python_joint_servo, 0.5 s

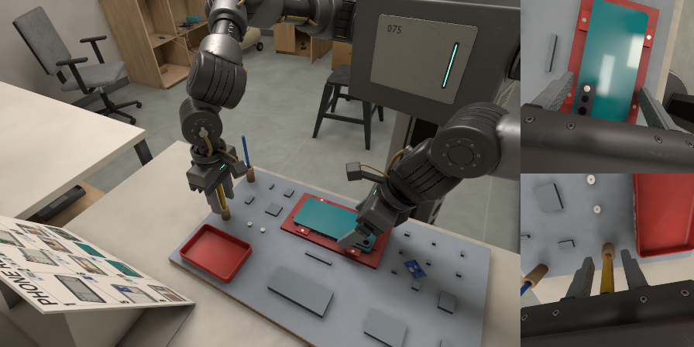R joints 112 5 -129 68 -62 34 45, 635 -137 70, 0 2 -100, 95 32 0, 40. L joints 95 36 -97 122 -57 -4 -79, 475 100 47, 13 -45 -88, -96 -27 0, 94. Torso joints 628. Camera 849 308 552, -45 -61 -65, -74 66 -10
right.servo_j([1.946, 0.089, -2.248, 1.187, -1.084, 0.589, 0.788])
right.gripper.move(0.040)
left.servo_j([1.662, 0.628, -1.687, 2.124, -0.996, -0.069, -1.385])
left.gripper.move(0.094)
torso.move(0.628)

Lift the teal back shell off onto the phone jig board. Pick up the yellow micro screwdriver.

right.gripper.move(0.000)
left.servo_j([1.666, 0.623, -1.689, 2.126, -1.003, -0.073, -1.379])
left.gripper.move(0.070)
